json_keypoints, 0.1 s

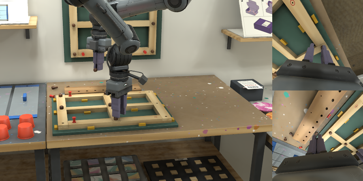R 278 -63 128, -4 7 -100, -87 -50 0, 6. L -41 -2 52, -1 1 -100, -50 87 2, 27. Base. Camera -1243 595 608, 83 -46 -33, -48 -88 2
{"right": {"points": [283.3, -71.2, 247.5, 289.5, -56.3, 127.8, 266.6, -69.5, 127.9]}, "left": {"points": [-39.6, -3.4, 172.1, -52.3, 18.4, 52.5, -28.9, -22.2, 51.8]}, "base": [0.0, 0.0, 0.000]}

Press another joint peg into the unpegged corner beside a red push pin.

{"right": {"points": [283.4, -71.7, 247.9, 286.8, -58.4, 128.2, 269.5, -68.4, 128.3]}, "left": {"points": [-41.1, 0.8, 183.1, -51.7, 19.7, 62.8, -28.6, -20.5, 63.4]}, "base": [0.0, -0.1, 0.000]}
